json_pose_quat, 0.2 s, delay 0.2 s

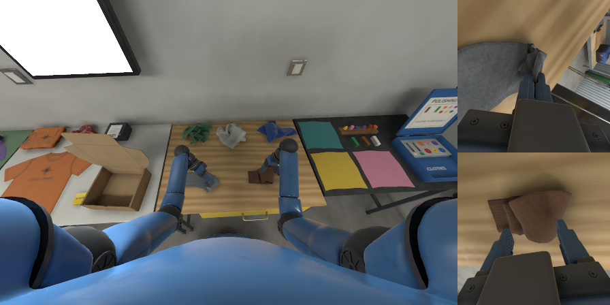R 494 -224 881, -1 17 -98, 6 -98 -17, 68. L 443 108 850, -36 -56 -74, -56 -50 66, 7. Base. Head 0 56. Camera 101 0 1642, 56 0 -83, 0 -100 0
{"right": {"position": [0.494, -0.224, 0.881], "rotation": [0.087, -0.996, -0.031, 0.003], "gripper": 0.068}, "left": {"position": [0.443, 0.108, 0.850], "rotation": [0.352, 0.865, -0.353, -0.067], "gripper": 0.007}, "base": [0.000, 0.000, 0.000], "head": [0.001, 0.977]}

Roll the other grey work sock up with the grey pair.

{"right": {"position": [0.495, -0.224, 0.881], "rotation": [0.087, -0.996, -0.031, 0.004]}, "left": {"position": [0.451, 0.115, 0.834], "rotation": [0.436, 0.833, -0.322, -0.109], "gripper": 0.006}}
